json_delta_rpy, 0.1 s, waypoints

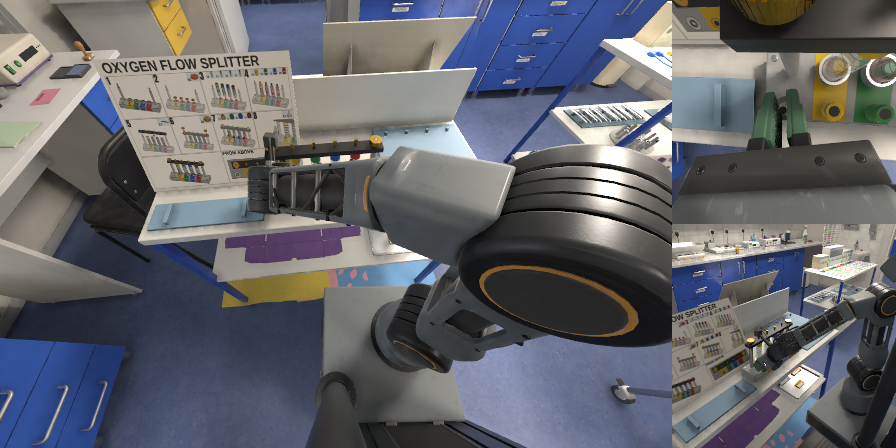R 362 303 67, 62 17 -76, 28 -96 1, 9. Base. Camera 8 166 495, 52 -1 -86, -1 -100 0

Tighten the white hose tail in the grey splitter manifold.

{"arm": {"position": {"x": -0.3, "y": 2.1, "z": -1.1}, "rotation": {"roll": 0.5, "pitch": 0.1, "yaw": -23.0}, "grip": 0.00}, "base": {"forward": 0.6, "left": 0.1, "turn_left": 0.0}}
